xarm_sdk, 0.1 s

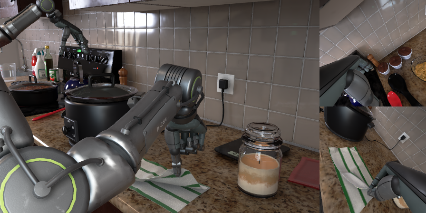R 496 -415 79, -5 -6 -100, 82 56 -7, 0, tips 18 47 149, 19 63 150, 8 53 75, -12 50 67, -26 49 61. L 689 495 307, 0 0 -100, -100 0 0, 114, tips 18 13 147, 25 -124 148, 5 -124 149, -15 -125 145, -33 -123 122. Camera 37 -846 403, 66 71 -26, 73 -68 0
right.set_servo_cartesian([495.8, -415.4, 78.6, -175.8, 1.4, 124.5])
right.set_gripper_position(0)
right.move_thumb(17.8, 47.3, 149.1)
right.move_index(19.3, 63.5, 150.0)
right.move_middle(7.7, 53.5, 74.9)
right.move_ring(-12.0, 50.2, 67.2)
right.move_little(-25.8, 49.0, 60.9)
left.set_servo_cartesian([688.7, 495.5, 307.0, 179.9, 0.0, -90.0])
left.set_gripper_position(850)
left.move_thumb(17.9, 12.6, 147.0)
left.move_index(25.1, -124.1, 148.4)
left.move_middle(4.8, -124.5, 149.1)
left.move_ring(-14.9, -125.3, 144.7)
left.move_little(-33.4, -123.0, 122.4)

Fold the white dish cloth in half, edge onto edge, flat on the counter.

right.set_servo_cartesian([496.2, -415.4, 80.0, -175.8, 1.4, 124.3])
right.move_thumb(18.7, 61.8, 144.3)
right.move_index(21.3, 50.3, 145.6)
right.move_middle(7.7, 53.4, 75.1)
right.move_ring(-12.2, 50.4, 67.0)
right.move_little(-25.0, 48.5, 61.3)
left.set_servo_cartesian([688.4, 495.5, 307.1, 179.9, 0.0, -90.0])
